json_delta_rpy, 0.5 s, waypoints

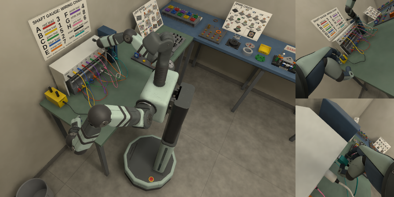R 589 -396 1078, 20 -11 -97, -17 -98 7, 6, tips 13 26 90, 16 51 92, 5 38 53, -8 37 46. L 393 301 1100, 5 -41 -91, -68 66 -33, 13, tips 14 -21 90, 14 -58 91, 5 -36 63, -8 -34 56. Base. Camera -81 738 2106, 15 -60 -79, -93 -35 8

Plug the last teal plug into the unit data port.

{"right": {"position": {"x": -3.2, "y": 1.6, "z": 0.8}, "rotation": {"roll": 0.1, "pitch": -0.2, "yaw": 0.1}, "grip": 0.00, "thumb": {"thumb_x": 3.5, "thumb_y": 15.1, "thumb_z": -7.2}, "index": {"index_x": 2.5, "index_y": -15.9, "index_z": -10.3}, "middle": {"middle_x": 0.0, "middle_y": 0.0, "middle_z": 0.1}, "ring": {"ring_x": 0.0, "ring_y": 0.0, "ring_z": -0.1}}, "left": {"position": {"x": -0.1, "y": -0.2, "z": 0.1}, "thumb": {"thumb_x": 0.2, "thumb_y": 0.8, "thumb_z": -0.3}, "index": {"index_x": -0.1, "index_y": 0.5, "index_z": 0.2}, "middle": {"middle_x": 0.5, "middle_y": 0.0, "middle_z": -0.1}, "ring": {"ring_x": 0.0, "ring_y": -0.2, "ring_z": -0.5}}, "base": {"forward": -0.1, "left": 0.0, "turn_left": 0.0}}
